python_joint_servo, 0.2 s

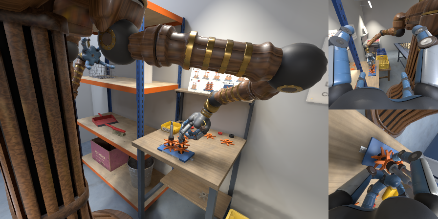R joints 71 85 -115 117 102 -63 -37, 479 -267 96, -22 40 -89, 28 90 33, 5, tips 0 23 146, 47 0 179, 0 47 179, 27 1 109. L joints 89 30 -38 134 151 -97 106, 300 303 550, -6 -100 4, -74 7 67, 195, tips 0 110 179, 110 0 179, 0 -110 179, -110 0 179. Torso joints 401. Base. Camera -200 -653 495, 74 61 -28, 65 -76 4
right.servo_j([1.234, 1.485, -2.014, 2.038, 1.776, -1.092, -0.654])
right.gripper.move(0.005)
right.move_thumb(0.000, 0.023, 0.146)
right.move_index(0.047, 0.000, 0.179)
right.move_middle(0.000, 0.047, 0.179)
right.move_ring(0.027, 0.001, 0.109)
left.servo_j([1.556, 0.527, -0.664, 2.336, 2.630, -1.693, 1.851])
left.gripper.move(0.195)
left.move_thumb(0.000, 0.110, 0.179)
left.move_index(0.110, 0.000, 0.179)
left.move_middle(0.000, -0.110, 0.179)
left.move_ring(-0.110, 0.000, 0.179)
torso.move(0.401)
base.move(0.000, 0.000, 0.000)

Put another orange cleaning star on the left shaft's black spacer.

right.servo_j([1.244, 1.499, -1.989, 2.034, 1.802, -1.113, -0.662])
right.gripper.move(0.002)
right.move_thumb(0.000, 0.025, 0.143)
right.move_index(0.048, 0.000, 0.179)
right.move_ring(0.026, 0.000, 0.113)
